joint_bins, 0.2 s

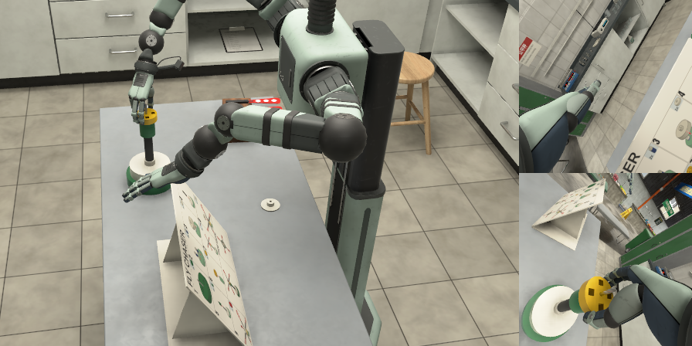R joints 134 17 -3 109 -26 -12 -68, 485 -174 236, -1 0 -100, 50 87 -1, 54, tips 13 7 105, 20 74 105, 5 72 105, -9 36 47. L joints 152 69 32 121 50 2 -59, 470 313 320, 1 0 -100, -96 27 0, 25, tips 47 -87 62, 23 -120 82, 3 -129 85, -15 -122 82. Torso joints 810. Base. Camera 547 1464 1292, -19 -77 -61, -98 21 4

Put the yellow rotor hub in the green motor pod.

128 128 128 128 128 128 128 166 127 118 128 128 133 128 128 133 129 128 128 128 128 128 128 128 128 128 128 78 128 128 128 128 128 128 128 128 128 128 128 128 128 128 128 128
